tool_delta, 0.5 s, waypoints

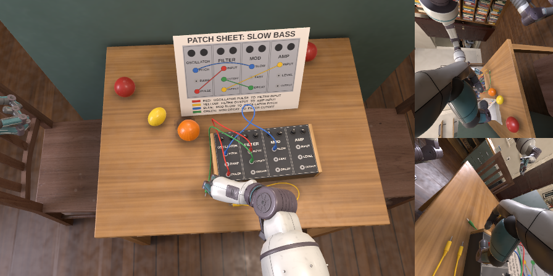R 57 1077 247, 4 91 42, -98 -5 19, 17, tips 24 32 133, 26 84 135, 9 54 93. L -516 904 419, 60 64 48, -63 0 78, 12, tips 24 -35 133, 26 -81 135, 9 -55 93. Base. Camera 1154, 0 94 35, 100 0 0

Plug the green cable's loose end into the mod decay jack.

R521554542527517557499t500500500i499499500m500500499 L500500500t500500500i500500500m500500500 B500500500
